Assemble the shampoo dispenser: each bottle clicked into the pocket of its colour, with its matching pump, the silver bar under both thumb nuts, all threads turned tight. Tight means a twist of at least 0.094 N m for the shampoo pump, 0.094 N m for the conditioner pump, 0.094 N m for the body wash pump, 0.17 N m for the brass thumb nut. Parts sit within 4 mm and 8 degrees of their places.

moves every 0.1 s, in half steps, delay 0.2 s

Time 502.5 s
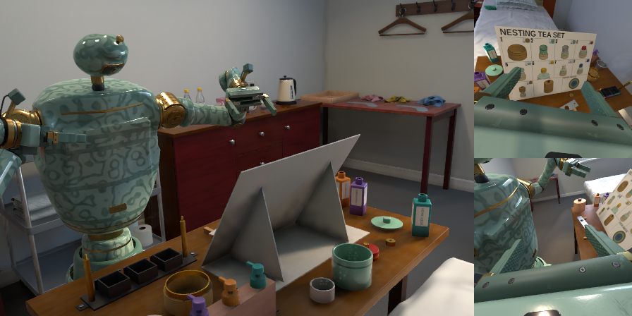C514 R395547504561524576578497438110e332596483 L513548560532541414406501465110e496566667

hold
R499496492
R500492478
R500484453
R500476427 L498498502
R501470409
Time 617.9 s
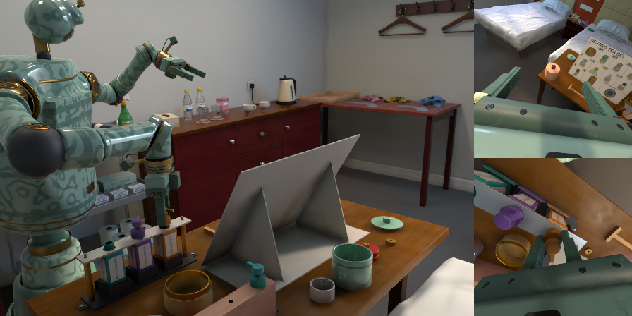C514 R450599487500600500515500599031e410537427 L465524634587541473470501405110e370541686

R498502500500610500500
R498502500500608500500
R498502500500580500500
R498500500500550500500
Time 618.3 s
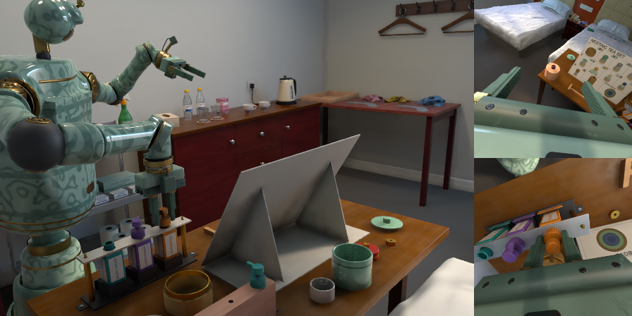C514 R450599487499600500582501557031e410534427 L465524634587541473470501405110e370541686

R498500502500536500500
R497500504500532500500e511464506
R498500502500522500500e513444506
R498500502500510500500
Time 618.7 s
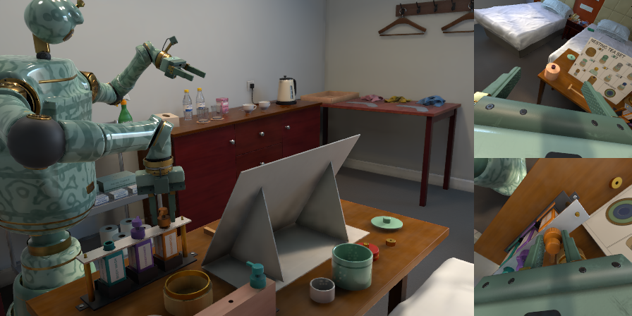C514 R450599487499600500598501522031e411533427 L465524634587541473470501405110e370541686

hold
hold
R500500500
hold
hold
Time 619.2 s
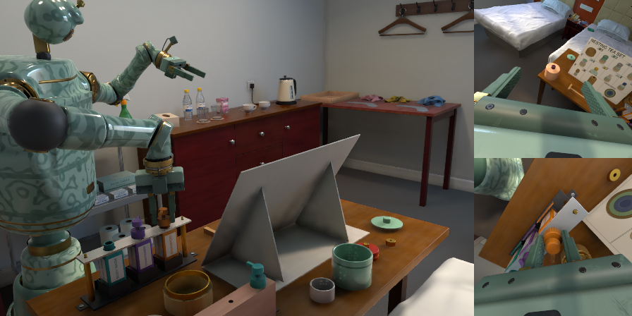C514 R450599487499600500599501514031e412526428 L465524634587541473470501405110e370541686

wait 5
R498500500500498500534
R498500502500494500500
R498500502500492500500
R500500502500492500500
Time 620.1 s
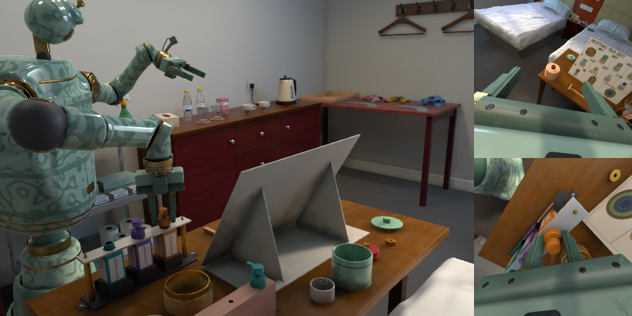C514 R450600487499600500599501515050e412526428 L465524634587541473470501405110e370541686

R500500500500492500500
R500500500500488500500
R498500500500472500500
R498500500500452500500
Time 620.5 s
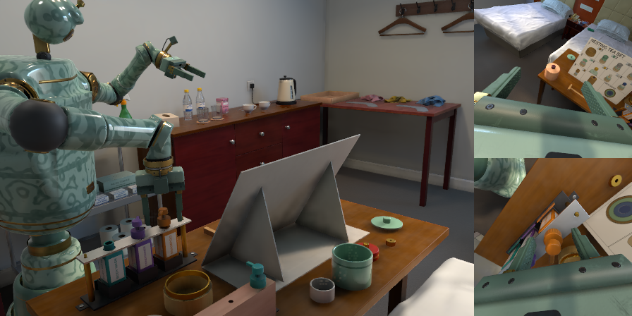C514 R450600487499600500598501521065e412526428 L465524634587541473470501405110e370541686

R498498500500426500500
R500498500500404500500
R500500500500394500500
R500500500500392500500
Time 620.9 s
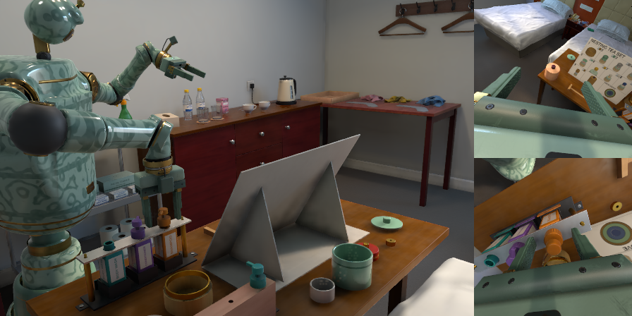C514 R449600487499600500584501554065e412527428 L465524634587541473470501405110e370541686

R500498500500392502500
R498498498500392502500
R500500500500390500500
R500500500500392500500
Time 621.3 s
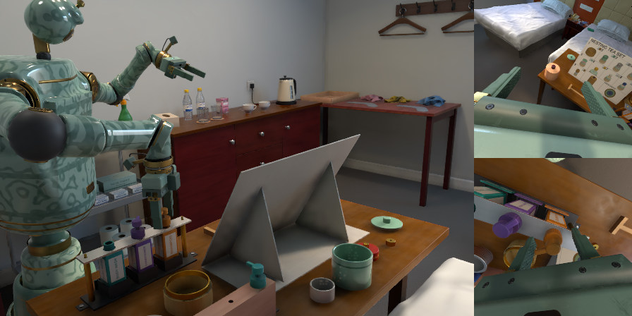C514 R450599487499600500510500600065e411530427 L465524634587541473470501405110e370541686

R498498500500392500500
R498498500500392500500
R498500500500392500500
R500500500500392500500
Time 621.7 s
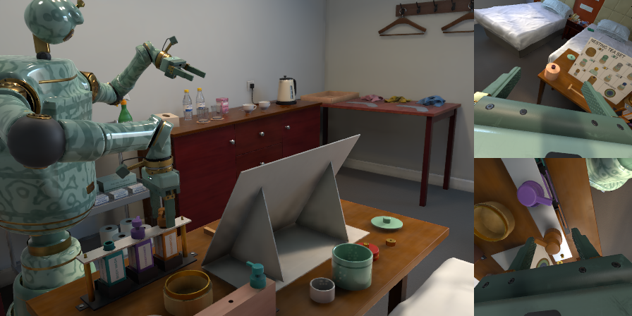C514 R449599487499600500434500575065e411533427 L465524634587541473470501405110e370541686

R500500498500392500500
R500500500500396500500
R500500500500414500500
R500498500500438500463
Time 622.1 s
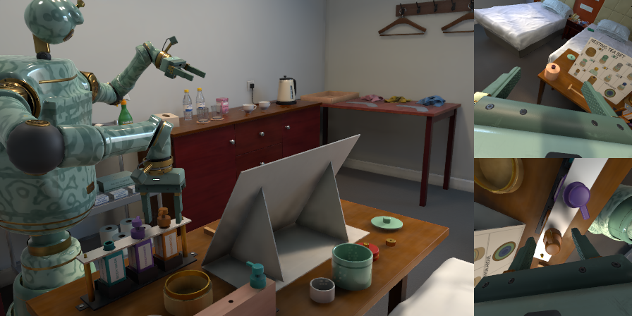C514 R450599487499600500400499505065e410535427 L465524634587541473470501405110e370541686

R498498500500464500500
R498500500500482500500
R500500500498492500500
hold
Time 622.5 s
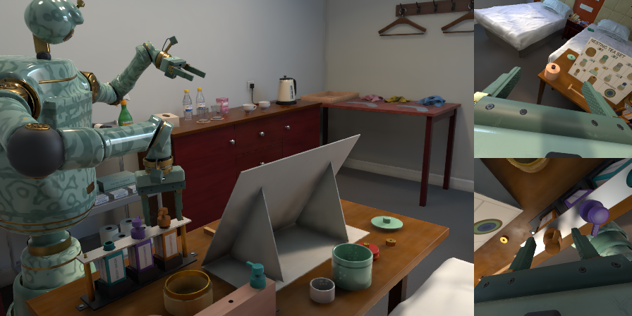C514 R449599487499600500406499466065e410537427 L465524634587541473470501405110e370541686

R500498500500522500500
R498498500500554500500
R498500500500582498500
R498500500500600498496
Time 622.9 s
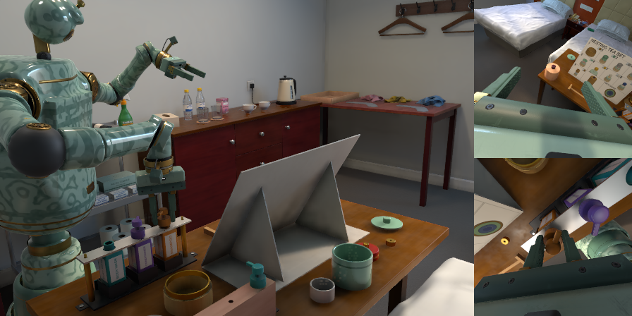C514 R450600487499600499403499474031e410537427 L465524634587541473470501405110e370541686

R498498500500610498500
R498498500500612498500
R498498500500612498500
R498498500500610498500
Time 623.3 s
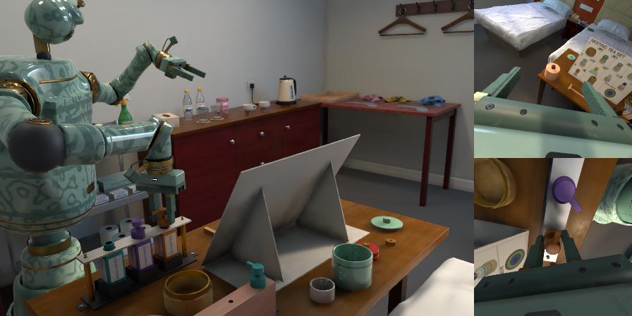C514 R450600487499600500412499547031e410535427 L465524634587541473470501405110e370541686

R498498500500612500500
R498498500500610500500e506480503
R498498500498610500500
R498498500498612500500
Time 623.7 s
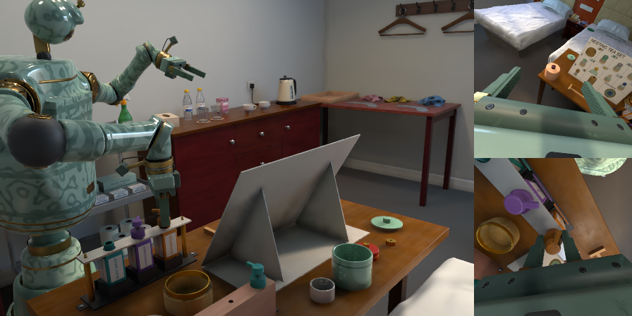C514 R450600487499600500475500597031e411532427 L465524634587541473470501405110e370541686

R498498500500612500500
R498498500498612500500
R498498500498610500500
R498498500500608500500
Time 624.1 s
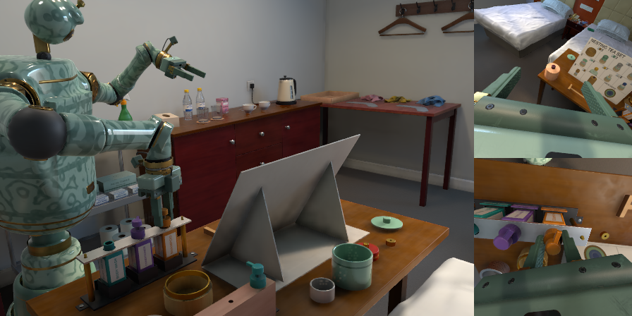C514 R450600487499600500555500583031e411529427 L465524634587541473470501405110e370541686

R498498500500592500500
R498498500498570500500
R498498500498540500500
hold
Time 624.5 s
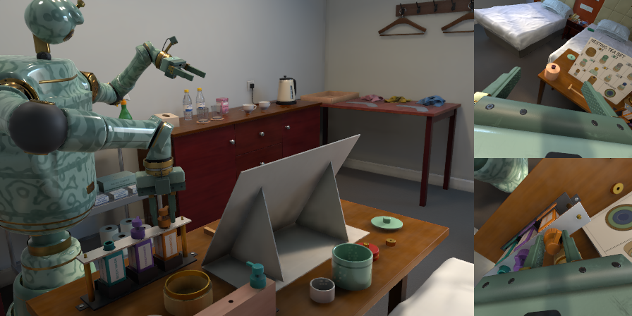C514 R450600487499600500597501526031e412527428 L465524634587541473470501405110e370541686

hold
hold
R498498500500496500534
R498498500500492500500
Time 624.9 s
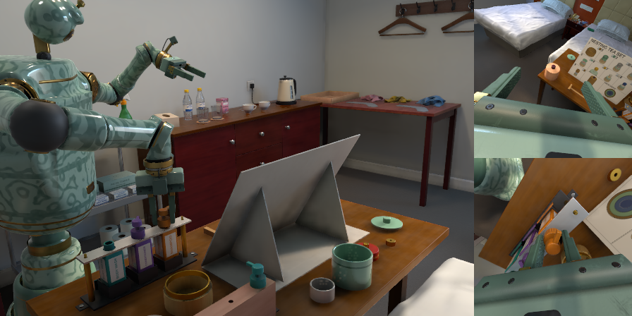C514 R450600487499600499599501514031e412526428 L465524634587541473470501405110e370541686

R498498500500492500500
R500500500500492500500
R500500500500492500500
R500498500500488500500
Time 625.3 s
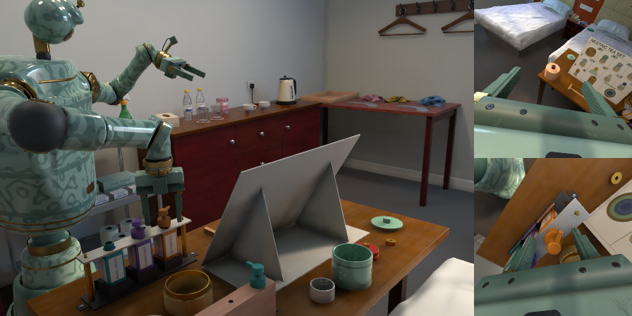C514 R449600487499600500598501519065e412526428 L465524634587541473470501405110e370541686

R498498500500472500500
R498500500500452500500
R500500500500424500500
R500498500500402500500
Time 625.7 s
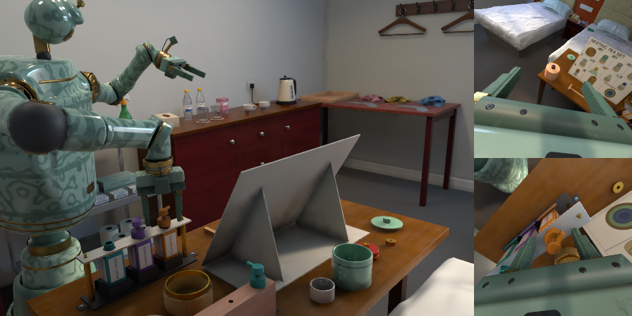C514 R449600487499600499594501535065e412527428 L465524634587541473470501405110e370541686

R500500500500392500500
R500500500500392500500
R500500500500392502500
R498498500500392502500
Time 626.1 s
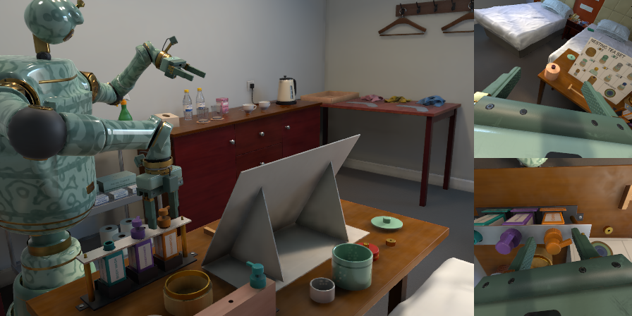C514 R450600487500600500547500588065e411529427 L465524634587541473470501405110e370541686

R498498500500390500500
R500500500500390500500
R500500500500392500500
R500498500500392500500
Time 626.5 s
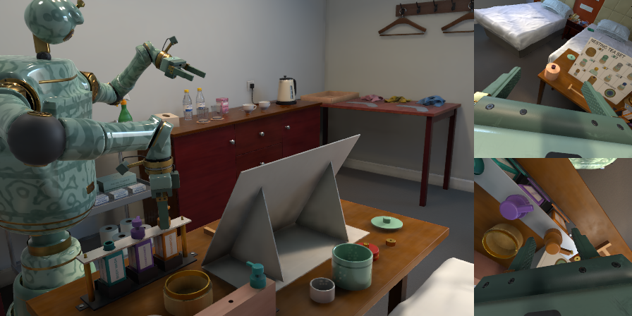C514 R449600487499600500468500595065e411532427 L465524634587541473470501405110e370541686

R498500500500390500500
R498500500500392500500
R500500498500392500500
R500500500500392500500
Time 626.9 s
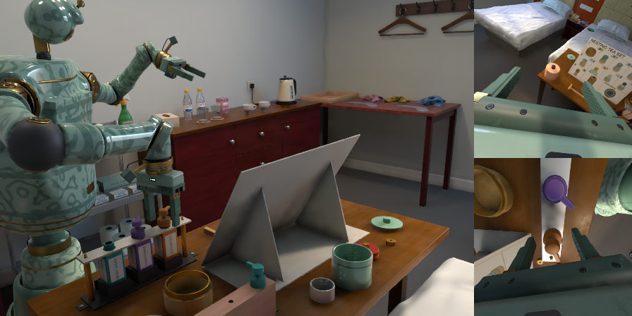C514 R449600487499600500409499541065e410534427 L465524634587541473470501405110e370541686

R500500500500390500500
R500498500500388500500
R498498500500390500500
R498500500500392500500
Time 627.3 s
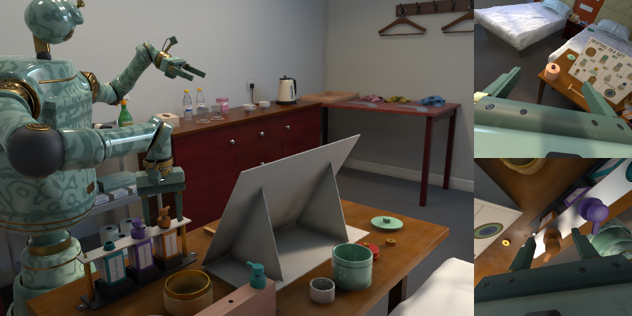C514 R450600487499600500404499472065e410537427 L465524634587541473470501405110e370541686

R500500500500390500500
R500500500500390500500
R500498500500390500500
R498500500500390500500
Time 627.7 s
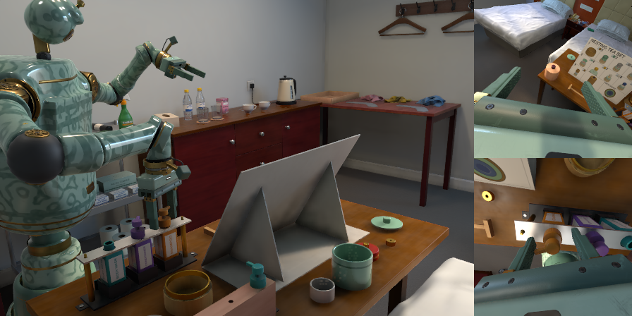C514 R450600487499600500465500406065e409540427 L465524634587541473470501405110e370541686

R498500500500390500500
R500500500500396500500e500504502
R500498500500412500500
R500498500500436500463
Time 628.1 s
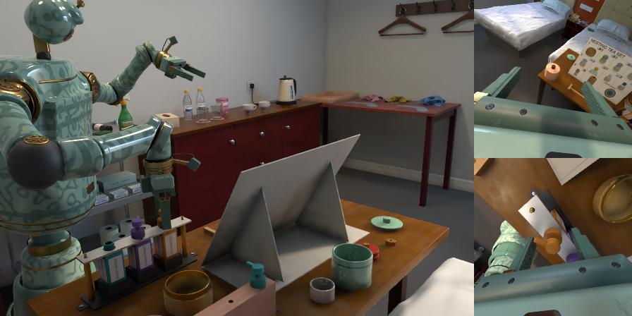C514 R449600487499600500544500410065e409542427 L465524634587541473470501405110e370541686

R498500500500464500500
R498500500500484500500
hold
hold
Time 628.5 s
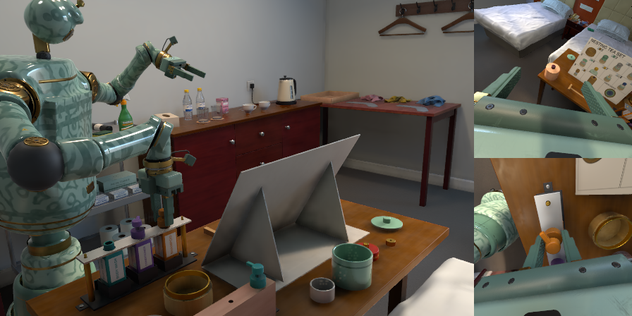C514 R450600487499600500576500435032e408543428 L465524634587541473470501405110e370541686

R500500500500524500496
R500500500500550500500
R500500500500576500500
R500500500500598500500
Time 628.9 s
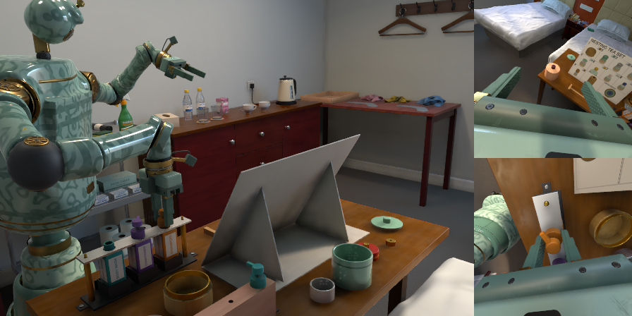C514 R450600487499600500572500431032e408543428 L465524634587541473470501405110e370541686

R500500500500606500500
R500500500500610498500
R500500500498610498500
R500500500500612500500
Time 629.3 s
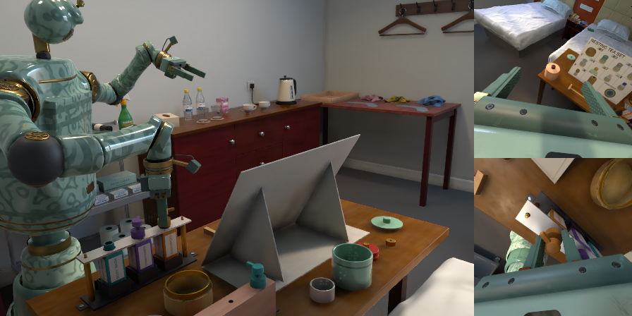C514 R449600487499600500514500401032e409541427 L465524634587541473470501405110e370541686

R500500498500610500500
R500500498500610500500
R498500498498612500500
R498500498498610500500
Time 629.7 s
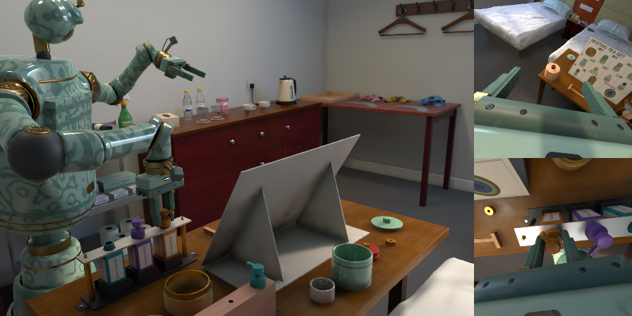C514 R450600487499600500429499430032e410538427 L465524634587541473470501405110e370541686

R498500498500608498500
R498500498500608498500
R498500498500612500500
R498500498500610500500
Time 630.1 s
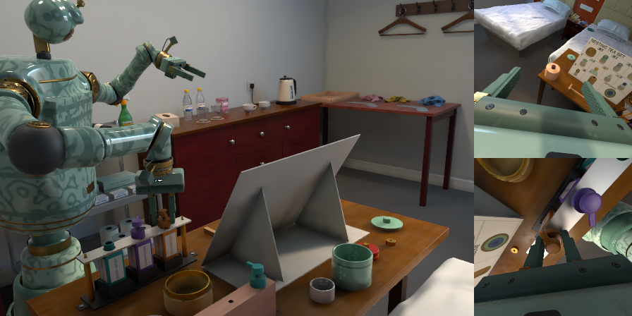C514 R450600487499600500400499504032e410536427 L465524634587541473470501405110e370541686

R498500500498610500500
R498500500498610500500
R498500500500610500500
R498500500500610500500
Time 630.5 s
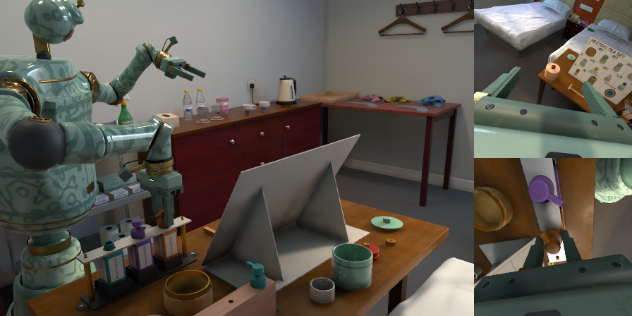C514 R450600487499600500428500569032e411534427 L465524634587541473470501405110e370541686

R498500500500612500500
R498498500498610500500
R498498500498610500500
R498498500500610498500
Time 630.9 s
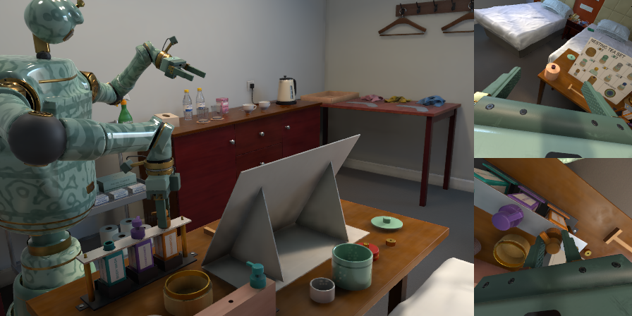C514 R450600487499600500502500600032e411532427 L465524634587541473470501405110e370541686

R498498500500612498500e504482503
R498498502500608500500
R498498502500586500500
R498498502500564500500
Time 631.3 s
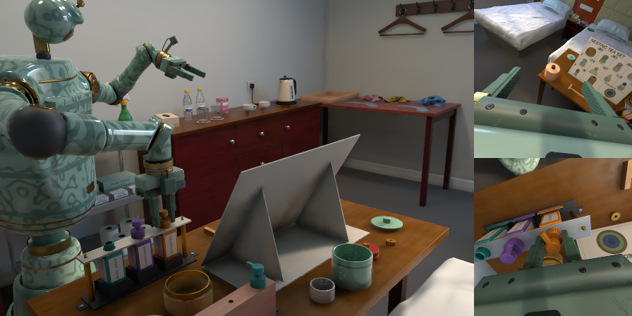C514 R450601487499600500575501566032e412529428 L465524634587541473470501405110e370541686

R498498500500536500505
hold
hold
hold
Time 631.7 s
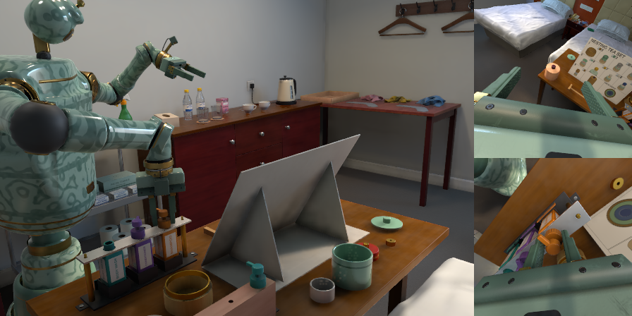C514 R450601487499600500597501524031e412527428 L465524634587541473470501405110e370541686

hold
R498498498498504500517
R498498498498508500500
hold
R500500500
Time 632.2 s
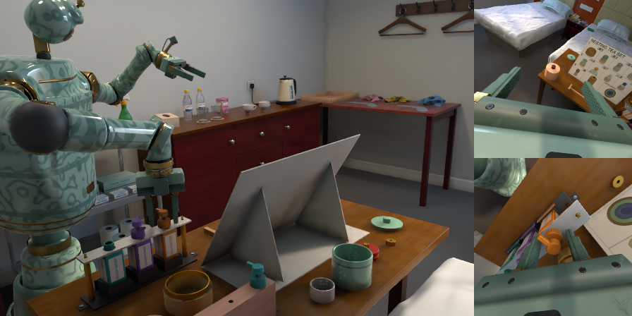C514 R449600487499600499598501522048e412527428 L465524634587541473470501405110e370541686

hold
hold
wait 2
R500488500
R500472500
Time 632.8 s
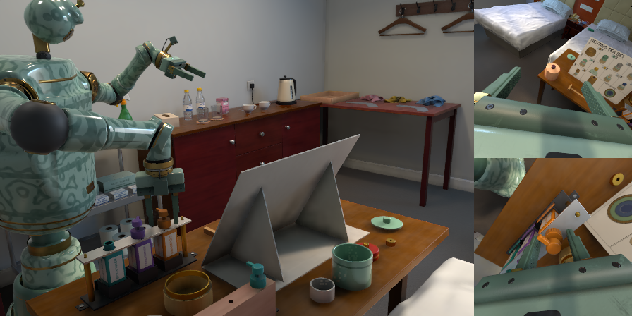C514 R449601487499600499598501520048e412527428 L465524634587541473470501405110e370541686

R500448500
R500430500502496500500
R508428491502476500500
R518440479500452500500
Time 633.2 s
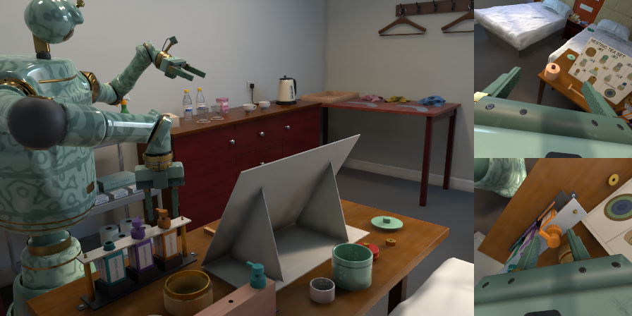C514 R450597487499600499598501520048e412524428 L465524634587541473470501405110e370541686

R525464470500436500500
R528484466500428502500
R525494470498434500500
R518496477498448500500
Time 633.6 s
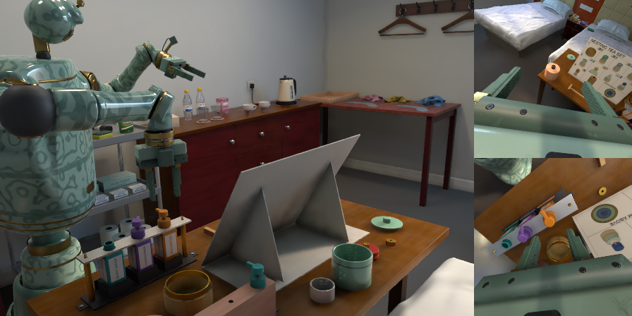C514 R453582483500600500587500549048e409520426 L465524634587541473470501405110e370541686

R511496484500464500500
R508496491500478500500
R505498495
R500500498500498500500
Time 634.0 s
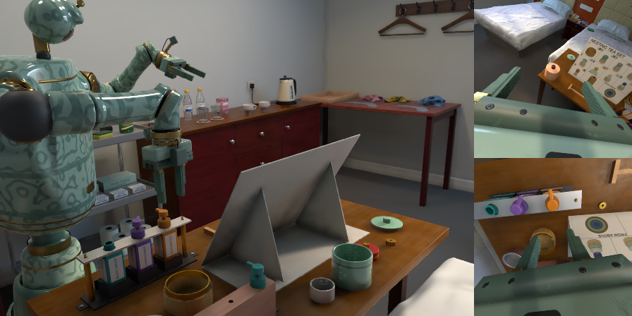C514 R457581478499600500561501579048e408521425 L465524634587541473470501405110e370541686

hold
hold
hold
B502502498
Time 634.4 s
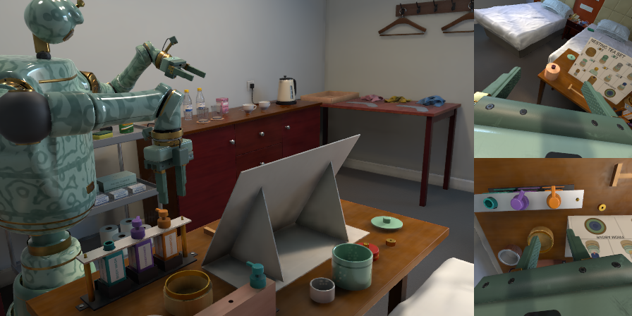C514 R458581477499600500557501582048e408522425 L465524634587541473470501405110e370541686

B506505495
B510508492
B514511489
B517515485
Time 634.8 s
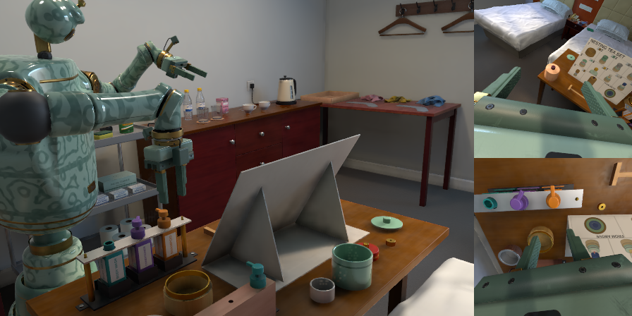C514 R458581477499600500558501581048e408522425 L466524634587541472469501405110e372541687

B521517482
B524519481
B526521479
B527523477
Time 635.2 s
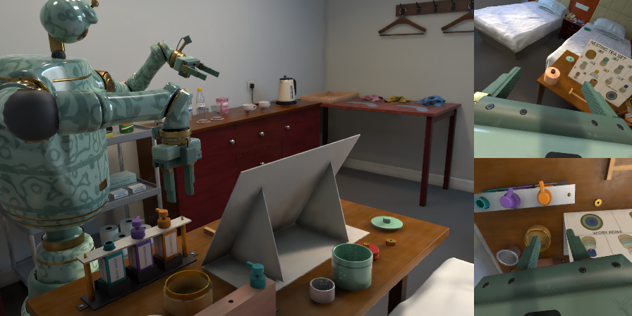C514 R463581479499600500562501578048e410522429 L479524635585541468465501406110e385541692

B529523476
B530524475
B530524475
B529524476
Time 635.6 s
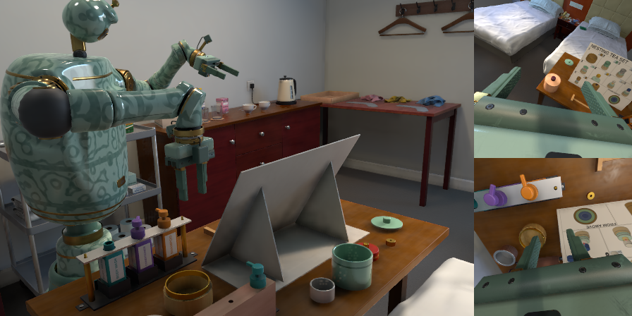C514 R471581480499600500567501574048e414522434 L497524635583541462458501409110e406541698

B528523477
B525521479
B523519481
B520516483
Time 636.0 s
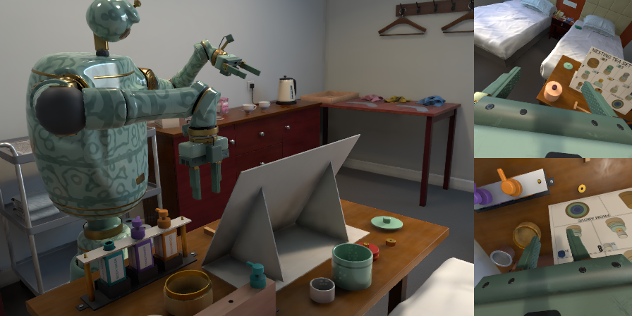C514 R478581481499600500572501569048e419522439 L514524634580541457453501412110e430541703

B517513486
B514511489
B510508492
B506505495
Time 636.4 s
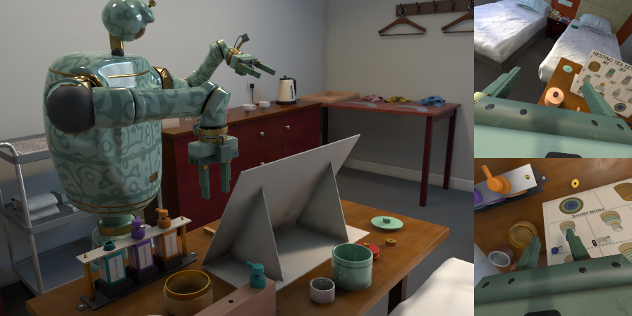C514 R483581481499600500576501565048e422522443 L529524632578541453448501415110e447541706

hold
hold
hold
hold
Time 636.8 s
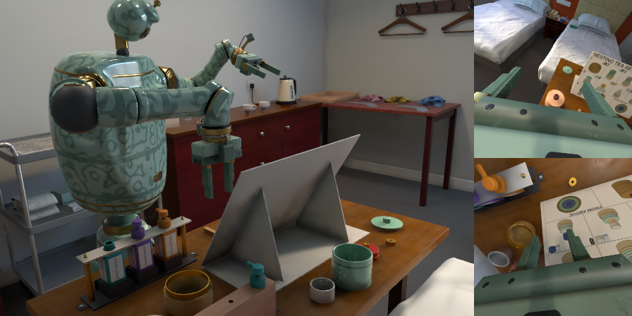C514 R485581482499600500577501564048e423522444 L532524631577541452447501415110e453541706

hold
R494496489500498500503
R484492471500496500500
R474486445500492500500
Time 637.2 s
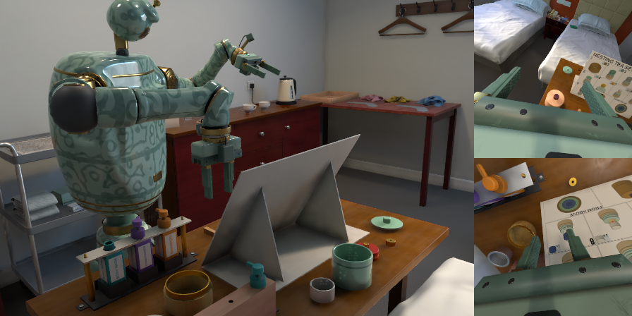C514 R485581481499600500576501565050e423522444 L532524631577541452447501415110e453541706

R468484424500488500500
R473482406500486500500
R482484398500486500500
R499488394500486500500
